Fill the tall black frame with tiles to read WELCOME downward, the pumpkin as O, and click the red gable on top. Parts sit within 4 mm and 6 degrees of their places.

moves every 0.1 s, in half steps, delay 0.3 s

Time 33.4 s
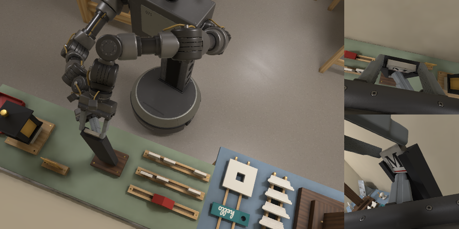C565 R450721324535501406410529466000e402751440 L449704323476573436406500535068e525655382

R500598500529510525500 L616502476e614470481
R501598502529508525500 L618516476
R497600503531508524500 L613532471
R497602503532506523500 L607548468
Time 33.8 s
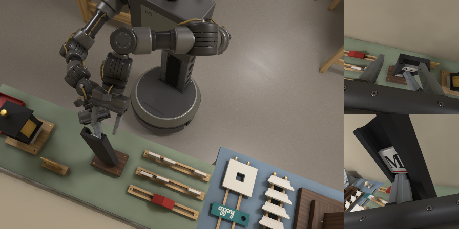C565 R449736324528519406405520476000e402751440 L461699323476573436407500535068e538650381

R499606503534506523500 L598566465
R499610503531506520500 L590576466
R499610503523504514500 L584584467
R497604503515502508500e521536502 L582586466
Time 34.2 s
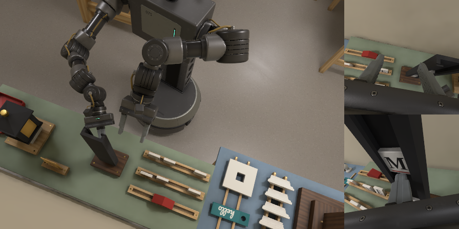C565 R449756325518541411402508484000e404749438 L484705318475573436407500536068e560650374

R499584503e515538508 L580584467
R501564502 L582586466e579570465
R501540504 L582586468e580578467
R503526510 L582588466e582592468
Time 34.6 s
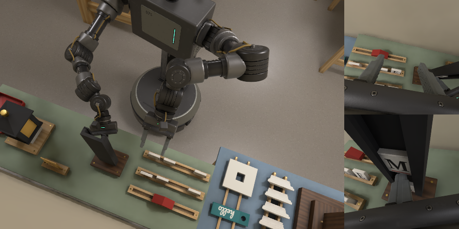C565 R449779325511557419401500487000e410754436 L503722310475573436407500536068e580662365

R507512515 L580584467498500501500e579588479
R507506523 L582584466e579582490
R510498526 L582584468e579584498
R510494524 L580582467e576586503
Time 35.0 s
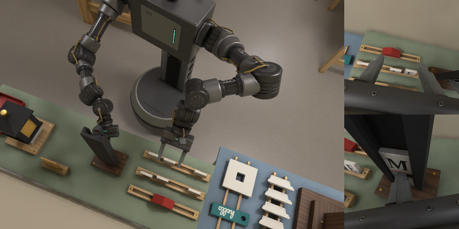C565 R449787326511558419401500487000e409758438 L519739304476573436407500536068e596679359

R505496515 L582588466
R502498506 L578588467
L569596472
L556600478
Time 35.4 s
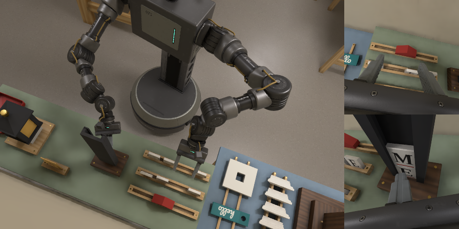C565 R451787331511557419401500487000e408759440 L533754298475573436407500536068e608691359

L539604486e525560507
L524598490e511550501
L509574495e501538497
L502550499e497522497
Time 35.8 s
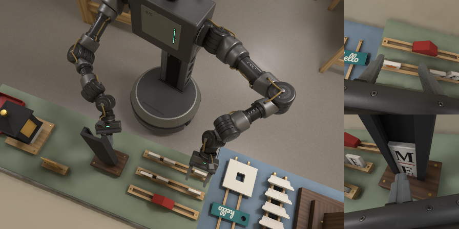C565 R451787331511557419401500487000e408759441 L548775292476573436407500536068e619708362

L498520501
L499508503
hold
hold
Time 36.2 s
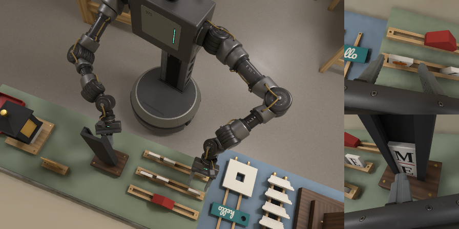C565 R451787331511558419401500487000e408759440 L550789291476573436407500536068e619713361

hold
L496506495
L495516489
L492530480
L490540474
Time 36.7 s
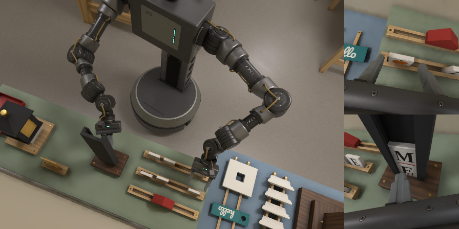C565 R451787331511557419401500487000e408759440 L550790291475572436407500536068e619713361

L488536476
L493526485
L496512493
hold
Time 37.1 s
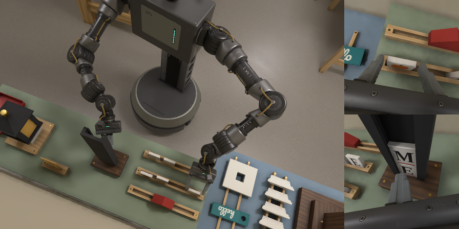C565 R451787331511557419401500487000e408759440 L548796287475573436407500536068e615715359

hold
hold
L501500502500500500479
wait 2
L500500500
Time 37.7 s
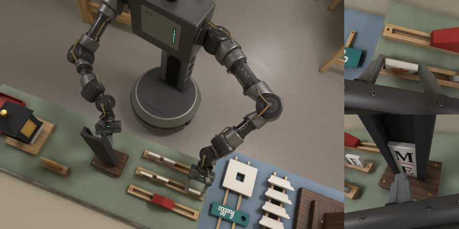C565 R451787331511557419401500487000e408759440 L547798285475572436407500536068e613716357

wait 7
L500502500
hold
hold
R500490500497500499500 L500488500
R502474499492498496500 L500470500
R501446497486496490500 L498438501
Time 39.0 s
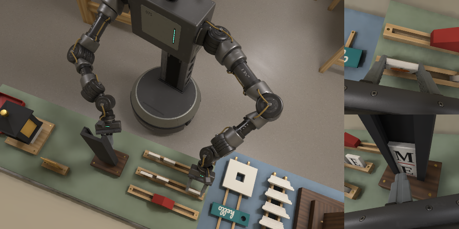C565 R451787331511557419401500487000e408759440 L547798285475572436407500536057e613716357

R501422497480494483500 L494412502
R501398497474494479500 L482394508e501452504
R501388497474494477500 L464390513e487448498
R503382497472492477500 L444394522e467442489
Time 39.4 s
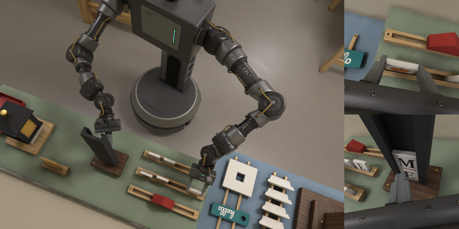C565 R451778331516550415401505485000e405759442 L547788286475572436407500536057e615713359

R501382497472492477500 L429402527
R501382497469492476500 L421406529
R501380497469492476500 L419408529
R502384499472492477500 L421408529
